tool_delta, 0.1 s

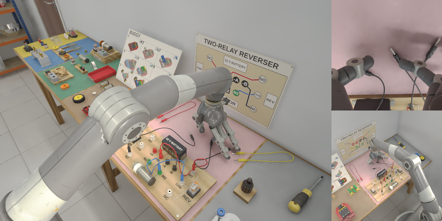R 156 678 606, 0 100 0, 62 0 -79, 46, tips 0 -37 163, 30 125 157, 0 33 162, -30 124 157. Base. Camera 1553, -2 66 75, 100 3 0

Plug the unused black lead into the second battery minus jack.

R499506489499500494502t500504495m500507507r500501499 B500500500
